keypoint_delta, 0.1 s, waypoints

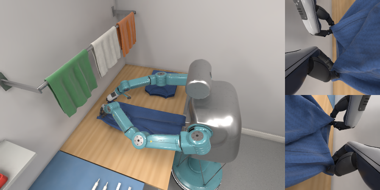R -315 877 856, -32 84 43, -85 -5 -53, 0, tips 14 37 125, 20 52 125, 3 51 127. L -359 877 703, -51 84 -15, 38 6 -92, 0, tips 14 -34 125, 21 -49 125, 5 -50 127. Base. Camera 1730, -4 69 72, 100 6 0

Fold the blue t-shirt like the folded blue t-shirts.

R500498500501501500501501500t507542477i499476487m503483489 L500499500500501499500501499t506458477i497526486m500516491 B500500500
